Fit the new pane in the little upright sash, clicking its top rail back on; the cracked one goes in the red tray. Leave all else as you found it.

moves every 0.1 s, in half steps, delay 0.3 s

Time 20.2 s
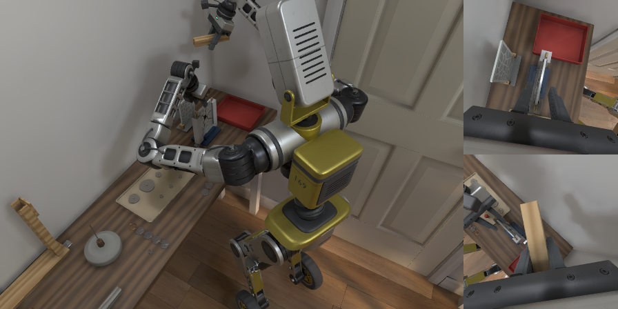C547 R473664547454588491457487589023e550656523 L466703507521591537587500451030e434689427

L508536513
L505524509
L501510504
hold
hold
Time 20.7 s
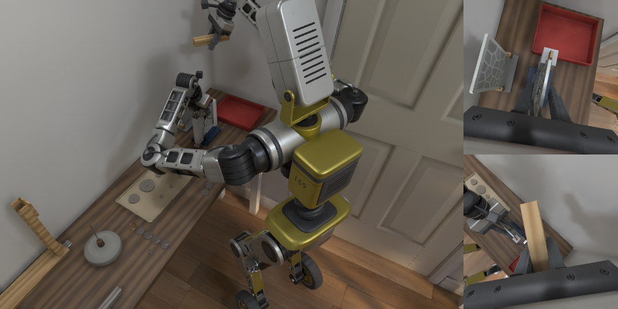C547 R473664547454588491457487589023e550656523 L468716511521591537587500451030e437694427

L500500500500500500470
L500500500
hold
hold
hold
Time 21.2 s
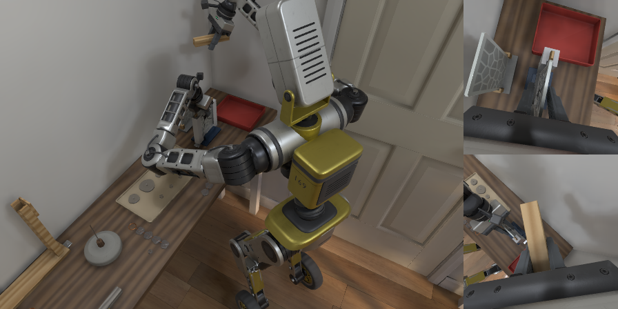C547 R473664547454588491457487589023e550656523 L468718512521591537587500451009e437695427

hold
L500494500
L500488500
L500472500
L500456500
L500438500
L502420500
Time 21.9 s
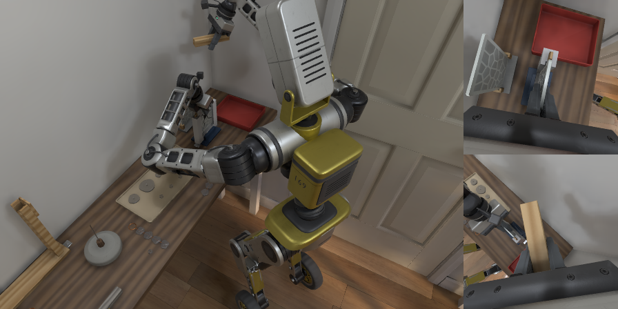C547 R473664547454588490457487589023e550656523 L468716511521591537587500451005e437695428

L502408500
L500400500
L502400500e498436522
L506406499e496428513
L519432495e497436508
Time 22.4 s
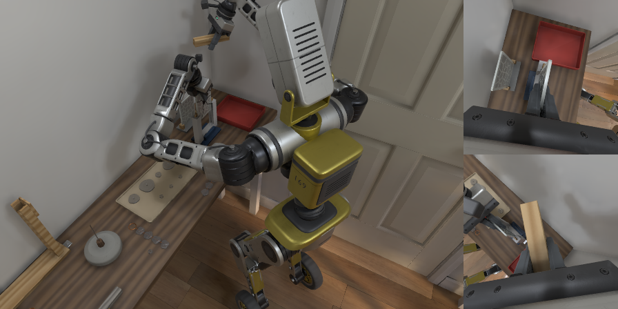C547 R473664547454588491457487589023e550656523 L468696511521591537587500451005e436685433

L535462496e501462506
L553500501504500503500
L563530508505502507500
L566550519508504515500
L566560529513504520500
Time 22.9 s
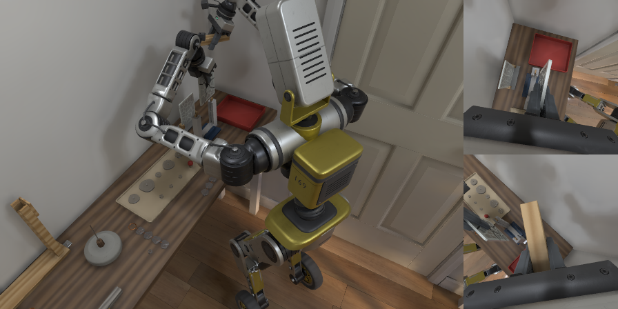C547 R473664547454588491457487589023e550656523 L474678511520591537587501451005e436669437

L567566537516506525500
L564566541516506527500
R500500500500500502500 L556564544518506527500
L547560546520506528500
L534556550520506528500
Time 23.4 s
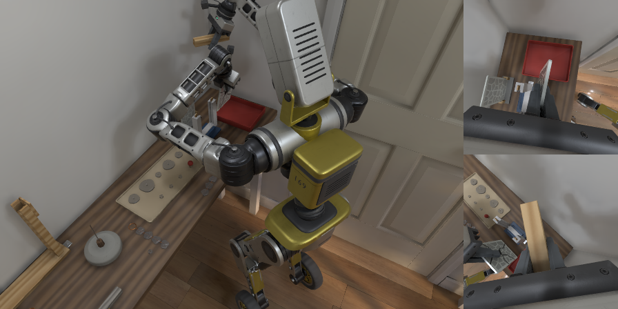C547 R473664547454588491457487589023e550656522 L492693518505589546583521449005e442673444

L522552552519504530500
L509550554519504530500
L503546555519504530500
L501540553520504526500
L501534545516502523500
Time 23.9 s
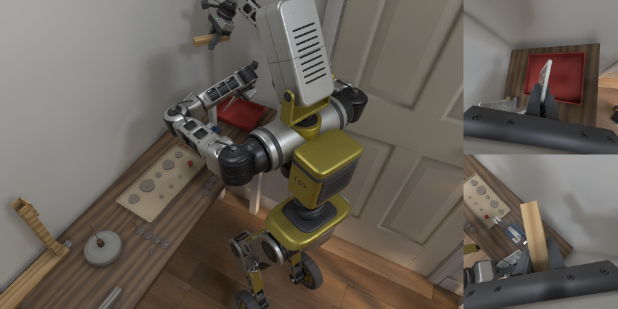C547 R473664547453588490457487589023e551656523 L502709532485578561571551452005e453678454

L499524530512500516500
L499514518507500509500
L498506510503502505500
hold
hold
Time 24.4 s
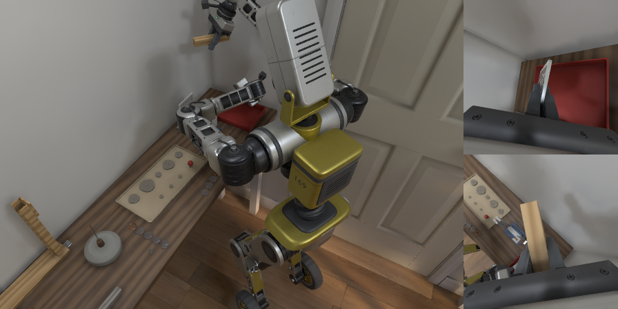C547 R473664547453588490457487589023e551656523 L503719543472564572557571459005e461681459

hold
L498506500502498502500
L496516501e502494502
L494530501503500505500e502494502
L491538503503500505500e502494502
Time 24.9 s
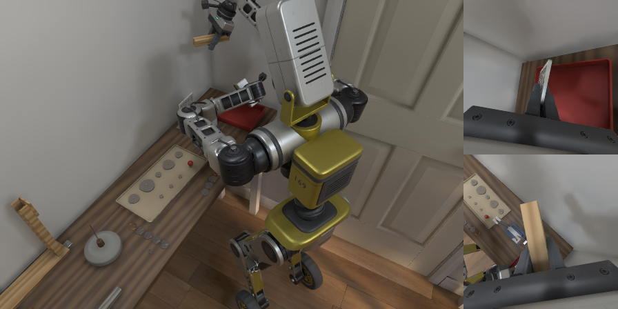C547 R473664547453588490457487589023e551656523 L503719544472563573556572459005e461681459

L491546503505500507500e505490505
L491544503505500507508e511492508
L495534503503500505500e509496506
L498524502502500502518e509498506
L498512500e505492505
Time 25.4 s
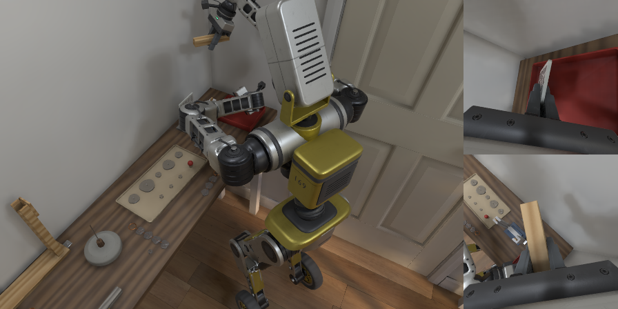C547 R473664547453588490457487589023e551656523 L501729545469559575552576462005e462680460

L500504498500500502530e505490505
L505500497e504494503
L505498497500500500530e504498503
L505500495e504500503
L507500495500500500516e500498500
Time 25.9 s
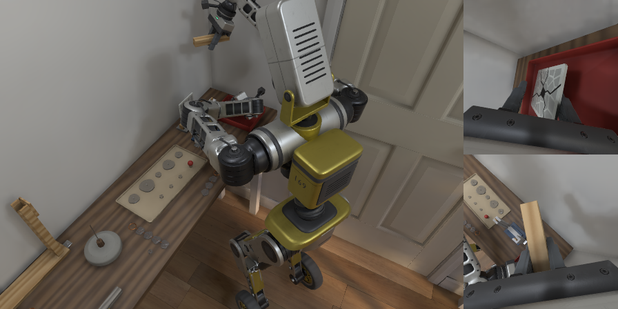C547 R473664547453588490457487589023e551656523 L500734545467557575551578463053e464678462

L509498493
L511500492
L516500488
L521500485
L516500488
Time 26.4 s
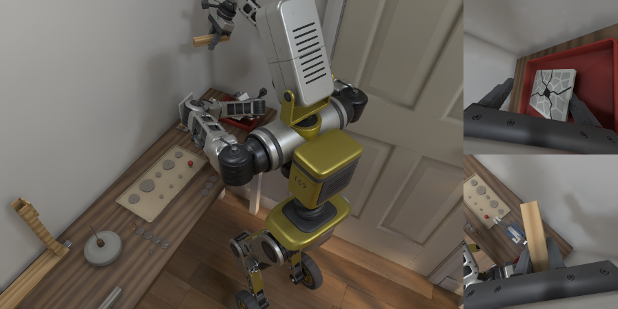C547 R473664547453588490457487589023e551656523 L502734543467557575550578463098e465678462

L511500494
L505500497
L502500498
hold
hold
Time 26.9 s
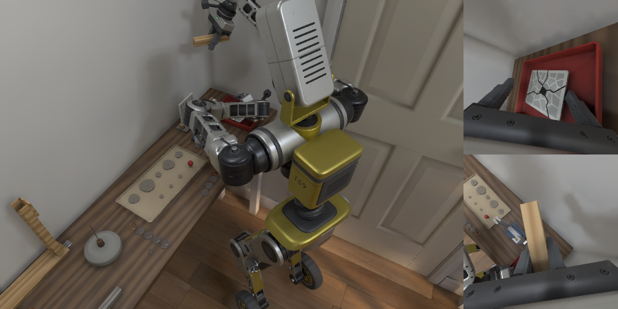C547 R473664547453588490457487589023e551656523 L506734541467557575551578463098e467679463

L500488500500500500495
L500474498500500500481
L498454498500500498500
L495440495497500495481
L484430487493500493500
L473428477490500486488
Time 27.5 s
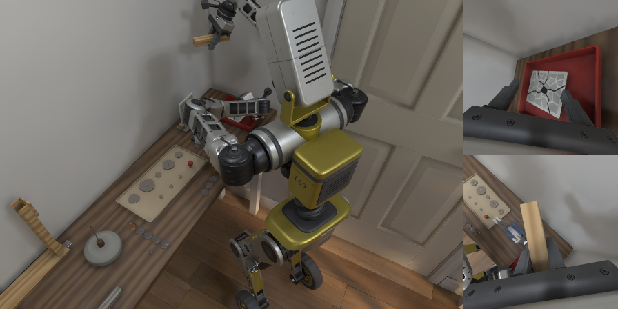C547 R473664547453588490457487589023e551656523 L506730540467557575551578463079e466677463

L461436469485500479500
L449448463480498474500
L442454460478498472500
L440458460476498472500
L437464461476498472500
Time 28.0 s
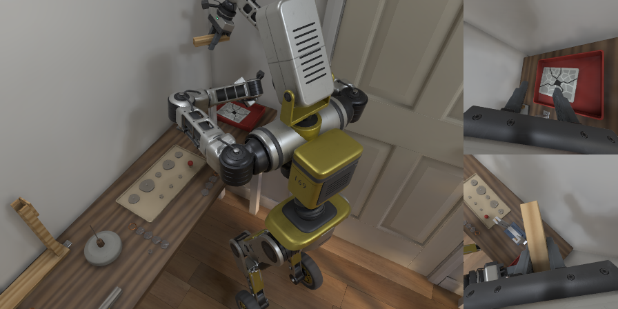C547 R473664547453588490457487589023e551656523 L499712535475568569560567456048e456667457

L437470465478498472500
L434474471480498472500
L431478474480496472500
L424488479480494474500
L417498486482494475500
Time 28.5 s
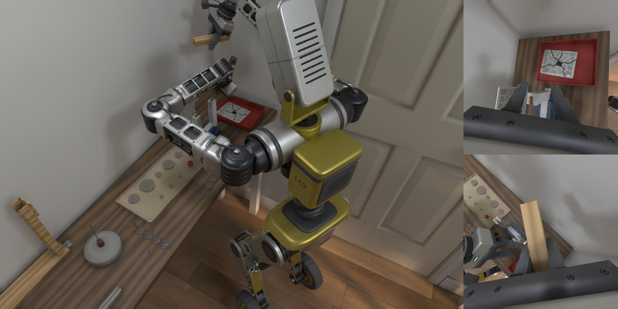C547 R473664547453588490457487589023e551656523 L482701524495585553575538446048e440662442

L412508496486494477500
L410516505491492482500
L421524513496492489500
L435526516499492494500
L455520513501494496500
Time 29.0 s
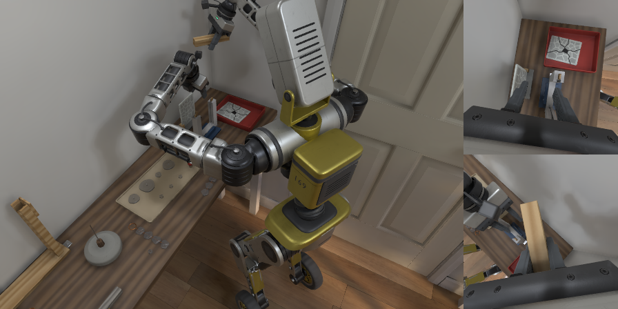C547 R473664547453588490457487589023e551656523 L460700521514591539584510447048e433664431

L474512510
L489506504
L498502502
L500500500
hold
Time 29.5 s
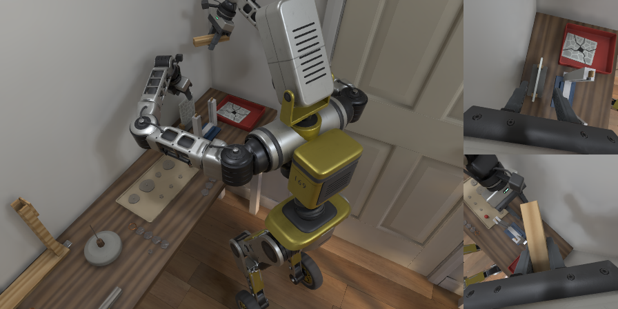C547 R473664547453588490457487589023e551656523 L447705524517590539587505451048e433668431

L500502500
L502512502
L501528506
L504546513500498502500
L505558517502498502500
L507556519
L507550519
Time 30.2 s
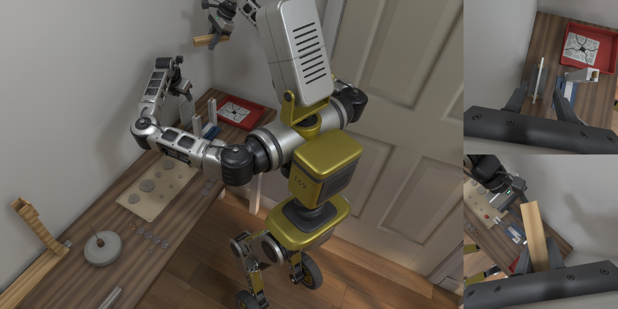C547 R473664547453588490457487589023e551656523 L447708524516590539587506451048e433669432

L508536515
L503524509
L501510504
hold
hold
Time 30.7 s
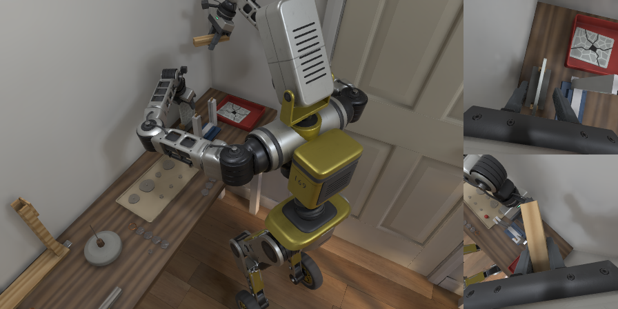C547 R473664547453588490457487589023e551656523 L449722529515590540587507452048e436675435

L500500500500500500460
L500500500500500500460
L500500500500500500461
hold
hold
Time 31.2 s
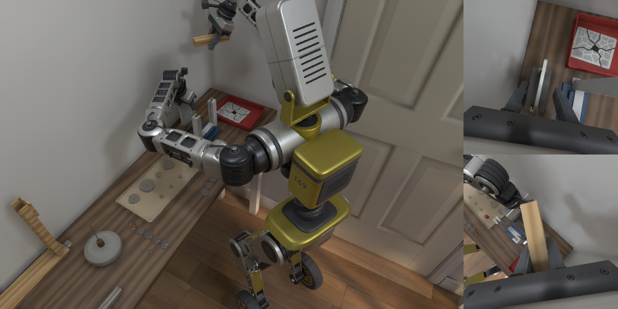C547 R473664547453588490457487589023e551656523 L449723530515590540587507451039e436676436

hold
L500496500
L500488500
L500474500
L502460498
L501446492
L501436484500498500500e490466488
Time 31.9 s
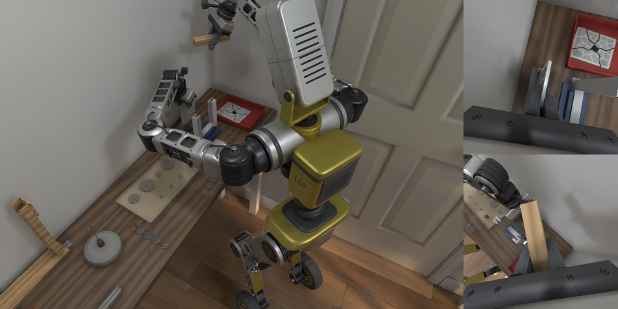C547 R473664547453588490457487589023e551656523 L449722530515590540587507451005e436676436

L499432471500496500500e484464475
L499432459502494500500e478468464
L505434458502494498500e482470465
L514432464500494498500
L530430479
